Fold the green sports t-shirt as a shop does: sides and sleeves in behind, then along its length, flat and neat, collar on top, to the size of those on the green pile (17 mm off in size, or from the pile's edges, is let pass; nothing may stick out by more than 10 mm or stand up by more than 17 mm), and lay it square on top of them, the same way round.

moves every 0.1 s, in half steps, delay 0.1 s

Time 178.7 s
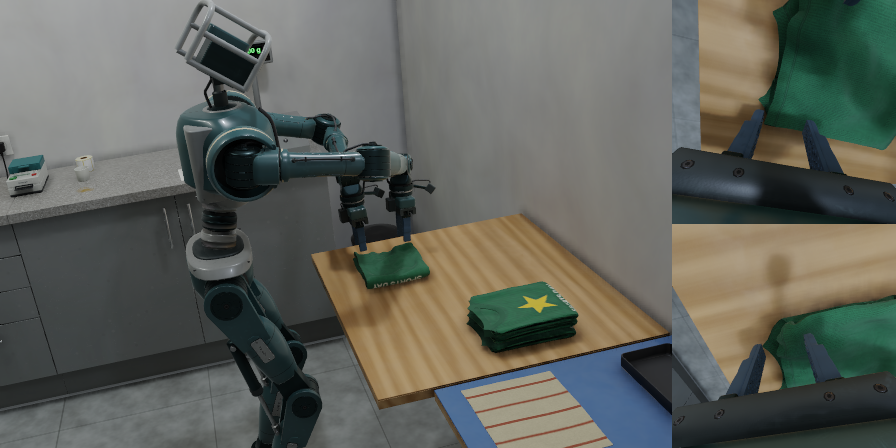C522 R527725753497599489523490403049e509644692 L495726745507599492521491403050e476658822

R500522494498502498500 L502520498
R500522494 L500520498498500498500
R500520496 L500520498
R500518496498500500500 L502518500498500500500
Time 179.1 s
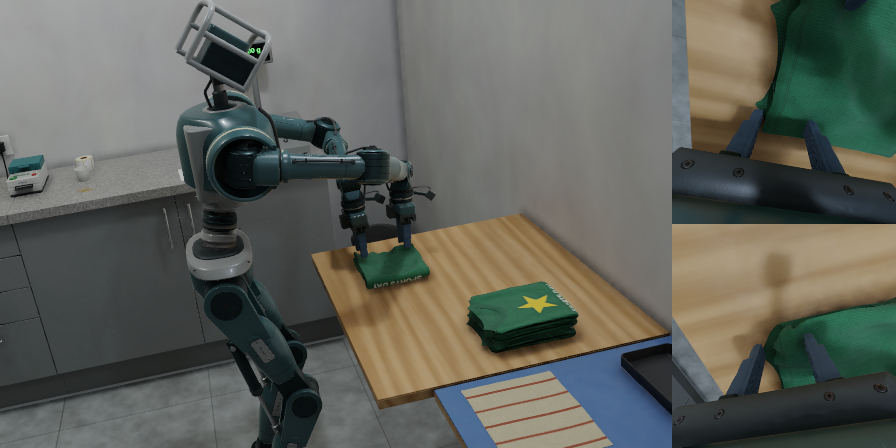C522 R527730752497599488522489403049e508647692 L496730744508599491521489403051e475660822

R500516496 L502516498
R500512498 L500512500
R500508498 L500506500
hold
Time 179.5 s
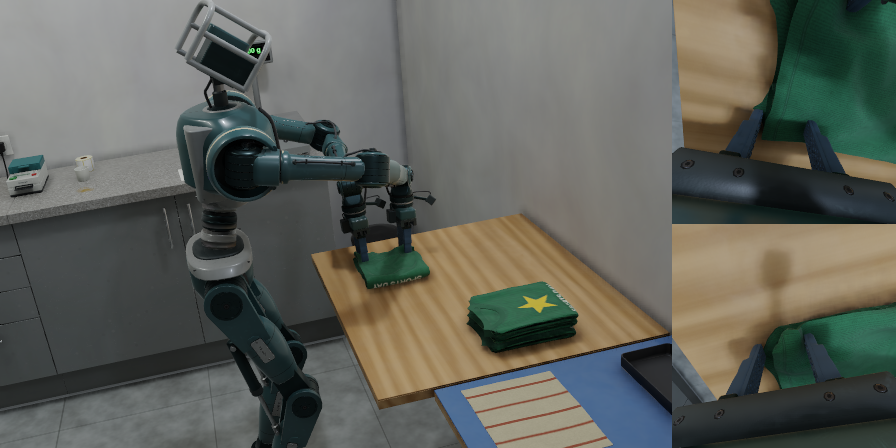C522 R527733751497599487522488403049e508649693 L496733744507599490521489403051e474662821

hold
L500500500
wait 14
R500502500 L500502500
R500504500 L500506498
R498506500 L500508498
